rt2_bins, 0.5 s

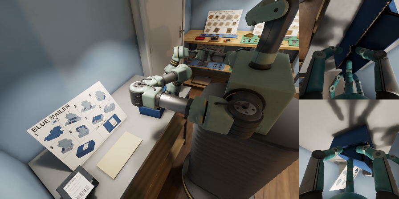R 503 -129 111, 30 40 -87, -65 75 12, 39, tips 0 -28 147, 24 14 147, -21 16 146. L 432 -30 90, 46 -4 -89, 35 93 14, 40, tips 0 27 146, 24 -14 146, -25 -14 146. Base. Camera 94 581 677, 48 -59 -65, -84 -53 -13

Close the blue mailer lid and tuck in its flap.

0 128 125 116 108 126 188 191 128 128 128 128 128 128 127 128 128 112 159 143 131 142 116 207 128 122 126 120 132 125 140 131 125 128 128 128
